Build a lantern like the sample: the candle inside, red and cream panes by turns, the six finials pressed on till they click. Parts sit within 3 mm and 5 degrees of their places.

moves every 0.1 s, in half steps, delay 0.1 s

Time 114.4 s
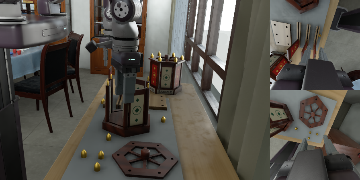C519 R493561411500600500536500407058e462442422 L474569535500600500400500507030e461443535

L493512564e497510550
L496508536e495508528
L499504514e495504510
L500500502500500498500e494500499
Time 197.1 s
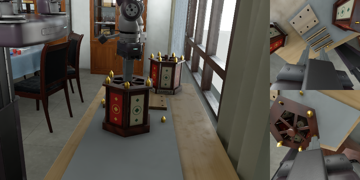C519 R494562455499600500543501410000e464443450 L502562537500600500424500434037e466445536

R499478474 L535544453502512500500
R499482450 L542552446500524500500
R496494423500502498500 L542556442500534500500
R496502405500506498540 L542554444500538498500
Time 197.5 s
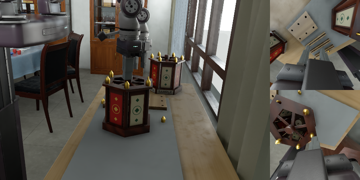C519 R494559450499600501543501410000e462440447 L509570529500600500419500441037e472454531

R495506395498508500500 L542552446500538498500
R497508393498508500500 L542550446498538498500
R497510395498506500500 L542548444498538498500
R496510401498506500500 L540548444498540498500
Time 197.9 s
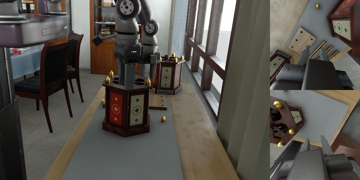C519 R493561430499600501539501408040e462441433 L518581517499600501407500464037e478467523

R497506417 L536544442492538497500
R497502437498502500500 L532542443484534498500
R498498464 L528536445476530497500
L526532448472526497500
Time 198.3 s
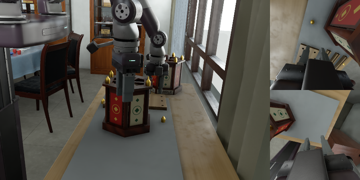C519 R493562414499600501537501407040e461443422 L525590506500600498401499487037e482480518

L526532444468522495500
L526536440466516496500
L524536444472508497500
L521532454480502498500
